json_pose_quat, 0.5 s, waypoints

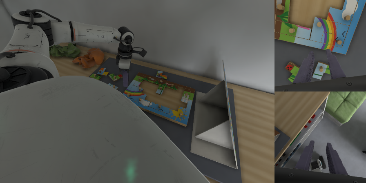R 360 -271 305, 22 -12 -97, -49 -87 0, 34. L 370 539 78, -4 3 -100, -62 -78 0, 34. Base. Head 55 47. Camera 116 65 570, 39 56 -73, 82 -57 0
{"right": {"position": [0.360, -0.271, 0.305], "rotation": [0.030, 0.960, -0.252, 0.121], "gripper": 0.034}, "left": {"position": [0.370, 0.539, 0.078], "rotation": [0.006, -0.944, 0.328, 0.022], "gripper": 0.034}, "base": [0.000, 0.000, 0.000], "head": [0.961, 0.819]}

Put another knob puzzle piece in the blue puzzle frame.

{"left": {"position": [0.360, 0.652, 0.067], "rotation": [0.002, -0.966, 0.258, 0.004]}}
